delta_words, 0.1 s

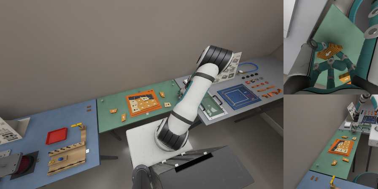R 419 831 526, 0 100 0, -100 0 1, 32, tips 0 -23 146, 112 -36 129, 13 19 148, -15 21 147, 20 7 93. Base. Camera 867, 0 83 56, 100 0 0

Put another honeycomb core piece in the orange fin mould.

R left 27 up 25 cw 7 close 15t500507497i499501500m497493497r501496498l500500500
